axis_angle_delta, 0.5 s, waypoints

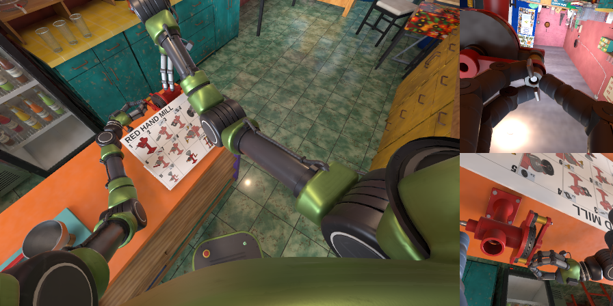R 723 51 348, -9 8 -99, -93 34 11, 126, tips 0 -75 146, 12 74 147, -12 74 147. L 800 247 172, 66 -75 -1, 75 66 -5, 3, tips 0 11 144, 12 -13 146, -12 -5 145. Base. Camera 102 -13 782, 49 -12 -87, -23 -97 0

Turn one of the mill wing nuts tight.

right position: -0.1 0.0 0.1
left position: -0.3 -0.1 -0.2; rotation: 0.88 -0.45 -0.12 0.8; gripper: 0.6; thumb: 0.0 0.2 0.0; index: 0.0 -0.2 0.0; middle: 0.0 -0.2 0.0
base: 0.0 0.0 0.0
